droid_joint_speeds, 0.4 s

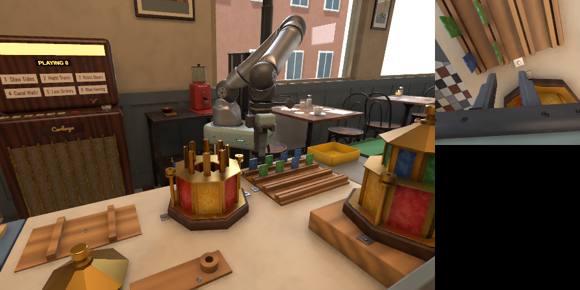R joints -90 49 -71 114 55 60 45, 402 286 118, 0 0 -100, 79 61 1, 31. Torso joints 536. Base. Camera 1059 485 362, -84 -45 -32, -46 89 -2

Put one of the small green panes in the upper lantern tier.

[-0.03, -0.03, 0.21, 0.12, 0.03, -0.21, -0.53, 0.72, 0.000, 0.000, 0.000, 0.000]
